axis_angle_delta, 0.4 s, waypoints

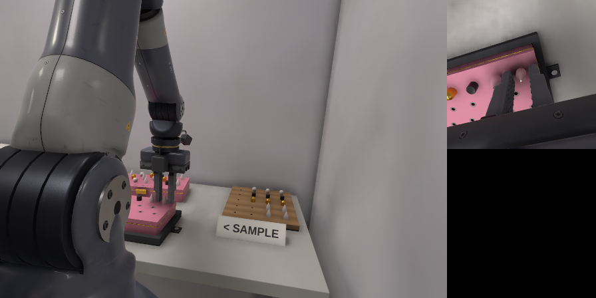R 373 174 926, 1 1 -100, 40 -92 0, 21. Base. Camera -51 -260 1174, 83 52 -19, 54 -84 6

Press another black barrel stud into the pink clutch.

position: 0.1 -0.1 1.8; rotation: -0.76 -0.65 0.04 0.2
base: 0.1 0.0 0.0
